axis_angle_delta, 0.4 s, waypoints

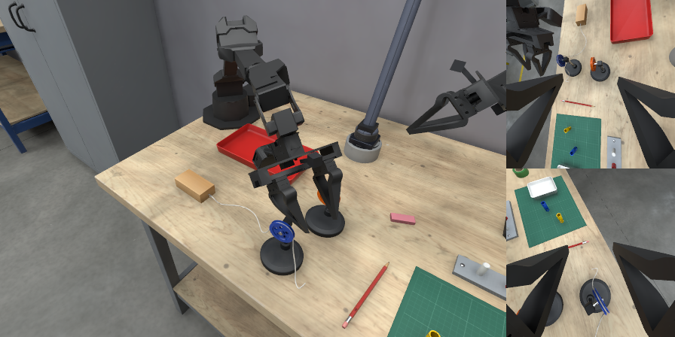R 463 82 188, 29 65 -70, 93 -37 3, 54. L 263 147 277, 26 -62 -74, -94 0 -33, 66. Camera 754 192 537, -60 -48 -64, -62 78 -2

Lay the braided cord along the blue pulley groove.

right position: 1.0 -2.5 1.9; rotation: -0.34 -0.81 0.48 1.0; gripper: 5.3
left position: 0.0 0.0 0.0; rotation: 0.74 0.66 0.14 0.1
